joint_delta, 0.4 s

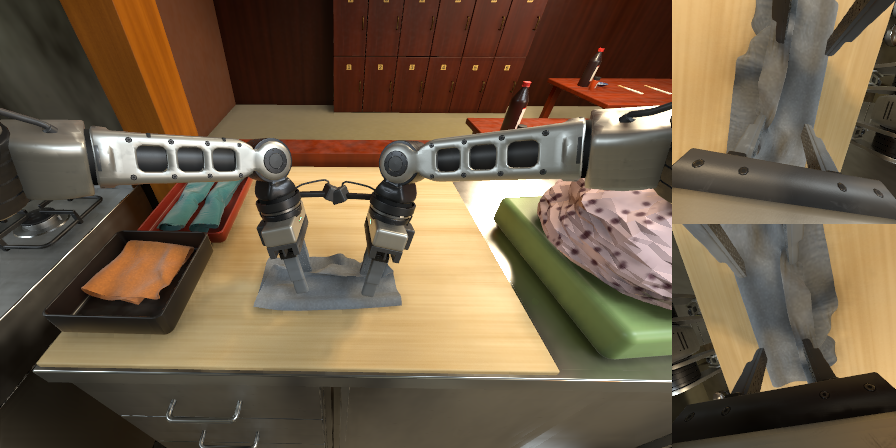R joints 98 22 -115 83 121 -68 -37, 445 -56 24, -24 22 -94, 97 -3 -26, 50. L joints 95 23 -110 80 119 -72 -41, 451 58 24, -26 -22 -94, -97 3 26, 50. Torso joints 474. Base. Head 0 40. Camera 125 0 415, 77 0 -64, 0 -100 0

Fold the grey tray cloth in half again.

R489487508456505482476501 L492486507458504483478501 B500500500
